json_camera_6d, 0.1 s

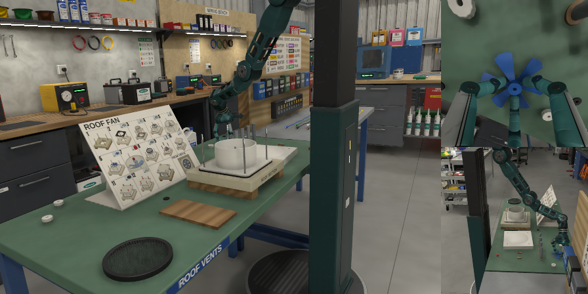R 27 -42 1754, 6 96 25, -48 25 -84, 36, tips 0 -26 152, 23 13 152, -23 13 152. Base. Camera 1233, -6 -96 -26
{"arm": {"position": [0.027, -0.042, 1.754], "rotation": [0.874, 0.070, -0.481, -0.482, 0.253, -0.839], "gripper": 0.036, "thumb": [0.000, -0.026, 0.152], "index": [0.023, 0.013, 0.152], "middle": [-0.023, 0.013, 0.152]}, "base": [0.000, 0.000, 0.000]}

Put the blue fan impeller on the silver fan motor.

{"arm": {"position": [0.027, -0.042, 1.754], "rotation": [0.874, 0.070, -0.481, -0.482, 0.253, -0.839], "gripper": 0.033, "thumb": [0.000, -0.023, 0.152], "index": [0.021, 0.012, 0.152], "middle": [-0.021, 0.012, 0.152]}, "base": [0.000, 0.000, 0.000]}
